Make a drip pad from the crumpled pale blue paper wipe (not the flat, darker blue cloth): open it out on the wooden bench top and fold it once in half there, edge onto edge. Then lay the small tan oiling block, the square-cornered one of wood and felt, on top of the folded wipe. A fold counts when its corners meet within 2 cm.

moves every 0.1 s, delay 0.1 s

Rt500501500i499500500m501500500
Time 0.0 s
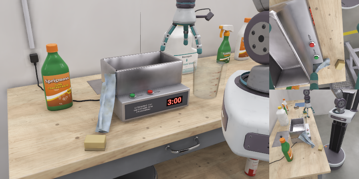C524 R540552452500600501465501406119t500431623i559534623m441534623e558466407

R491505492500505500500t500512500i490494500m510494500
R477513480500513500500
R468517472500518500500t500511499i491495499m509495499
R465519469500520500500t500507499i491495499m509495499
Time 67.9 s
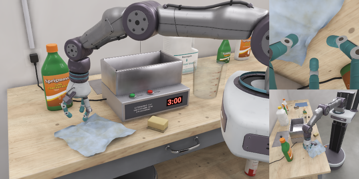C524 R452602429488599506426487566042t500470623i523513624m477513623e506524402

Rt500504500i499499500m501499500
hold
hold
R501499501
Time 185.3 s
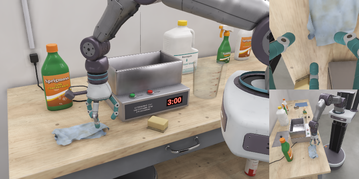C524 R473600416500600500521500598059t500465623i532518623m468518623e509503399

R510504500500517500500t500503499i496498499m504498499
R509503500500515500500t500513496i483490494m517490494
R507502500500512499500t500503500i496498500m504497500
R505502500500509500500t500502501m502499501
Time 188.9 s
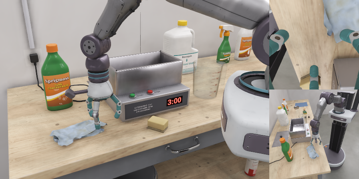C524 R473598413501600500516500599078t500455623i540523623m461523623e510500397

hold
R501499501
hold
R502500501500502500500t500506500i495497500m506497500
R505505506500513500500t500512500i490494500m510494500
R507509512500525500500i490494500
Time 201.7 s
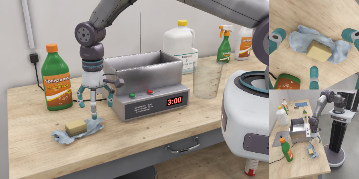C524 R470589415499600501417499445086t500450623i543525623m457525623e511497397

R502500500
hold
R499501502t500507500i494496500m505497500
R486508507500500501500i490494500m510494500
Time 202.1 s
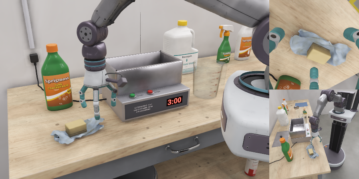C524 R471590414500600500417500445087t500450623i543525623m456525623e511496397

R472515512501500503500i495497500
R468517514502501504500t500507500i495497500m504498500
R471515513502501504500t500497500m501499500
R478511510501500503500t500502500i491495499m507496499
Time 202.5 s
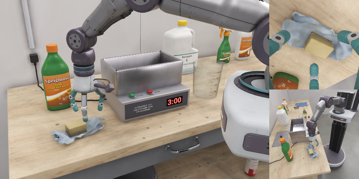C524 R458596420496600502416498446070t500457623i536521623m464521623e506511399

R484508507501500503500t500503500i498499500m502499500
R492504504t500506500i495497500m505497500
R498501502t500503500i503501501m498501500
hold
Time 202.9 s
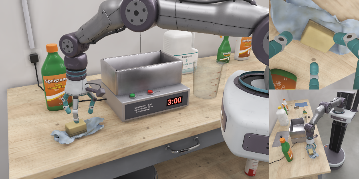C524 R453598422494600503416496446062t500461623i531518623m468519623e505518399

hold
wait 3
R502499501
hold
hold
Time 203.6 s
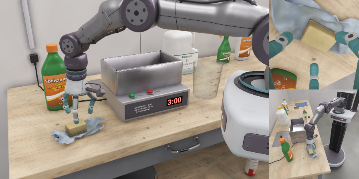C524 R454598422494600503416496446066t500461623i534520623m466520623e505518399

hold
R500512501500499501500
R500523501
R500524501500499501500
R501519501
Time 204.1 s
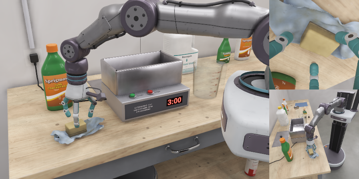C524 R453605422493600503417496445066t500461623i534520623m466520623e505524399

R501510500
R501503500
hold
Rt500506500i495497500m505497500
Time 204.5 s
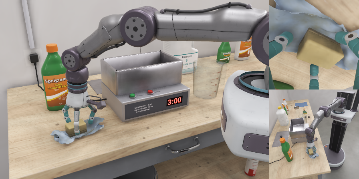C524 R453609422493600503417496444066t500461623i534520623m466520623e505527399

Rt500512500i490494500m510494500
Rt500512500i490494500m510494500
Rt500503499i496497499m504498499
Rt500508498i490494497m510494498
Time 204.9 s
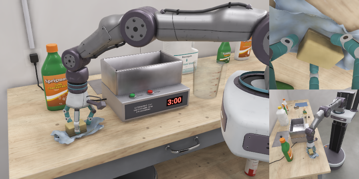C524 R453609422492600503417496444046t500471623i526515623m474515623e505527399

Rt500512496i484491494m516491495
Rt500514496i482490493m518490494
Rt500510497
Rt500508497i485492494m514492494
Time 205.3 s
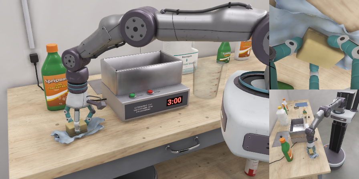C524 R453609422492600503417496444040t500476622i524514623m476514623e505527399

Rt500506498i487493496m513493496
Rt500505498i488494496m511494496
Rt500504499i489494497m511494497
Ri490495497m510495497
R502497501i489494497
R503489501i489495497
R505481503i490495497m510495497
R513485508500500500500
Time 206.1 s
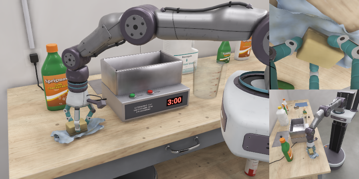C524 R453606422492600504417496444041t500475622i524514623m476514623e505522400

R520493512t500503499i491496497m509496497
R518504511i491496497m509496497
R512511507i491496497m509496497
R506513503i490496497m509496497
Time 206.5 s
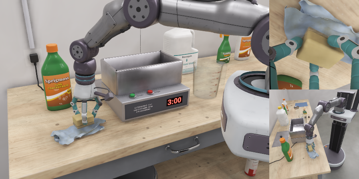C524 R460605426492600504417496444041t500475622i524514623m475514623e507517403

R502510501t500504499i490495497m510496497
R501506500i489495497m510496497
Ri489495497m510496497
Ri489495497m510496497
